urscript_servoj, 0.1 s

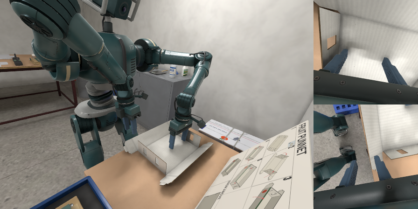R joints 117 13 -128 137 -104 47 31, 268 -46 910, 10 11 -99, 99 2 10, 40. L joints 94 30 -118 105 -94 63 73, 417 114 850, 0 0 -100, -3 -100 0, 82. Torso joints 408. Base. Camera 696 -373 1274, -61 68 -41, 72 69 9
servoj([2.0342, 0.2356, -2.2375, 2.3864, -1.8176, 0.8245, 0.5477]) # right
rq_move(161) # right
servoj([1.6376, 0.5235, -2.0637, 1.8307, -1.6349, 1.1077, 1.2761]) # left
rq_move(65) # left
set_torso([0.408])
set_base([0.000, 0.000, 0.0000])

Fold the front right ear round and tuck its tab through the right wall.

servoj([2.0114, 0.4028, -2.3136, 2.4625, -1.9230, 0.7664, 0.4542]) # right
servoj([1.6391, 0.4391, -2.0527, 1.8029, -1.6148, 1.1123, 1.3272]) # left
rq_move(1) # left
set_base([0.000, 0.000, 0.0001])
